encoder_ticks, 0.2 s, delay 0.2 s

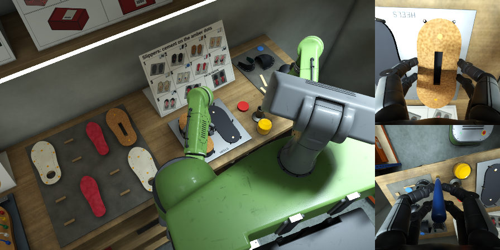R joints 26 -11 89 37 67 -155 -50, 471 -388 182, 0 0 -100, -1 100 0, 9, tips 18 -11 146, 18 14 146, -18 6 145, -18 -4 145. L joints -26 2 45 63 126 140 72, 490 2 54, 0 0 -100, -20 98 0, 74, tips 18 46 147, 18 -44 147, -18 -49 147, -18 48 146. Torso joints 751. Base. Camera -146 271 1192, 51 -18 -84, -33 -94 0
2344,1927,3062,2475,2805,279,1478,9,18,-11,146,18,14,146,-18,6,145,-18,-4,145,1757,2068,2557,2762,3476,3646,2872,74,18,46,147,18,-44,147,-18,-49,147,-18,48,146,751,0,0,2048

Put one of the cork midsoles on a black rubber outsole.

2341,1925,3067,2472,2806,278,1482,0,18,5,138,18,-10,135,-18,-15,133,-18,18,132,1760,2065,2558,2764,3477,3646,2870,59,18,28,145,18,-18,143,-18,-24,145,-18,20,143,751,0,0,2048
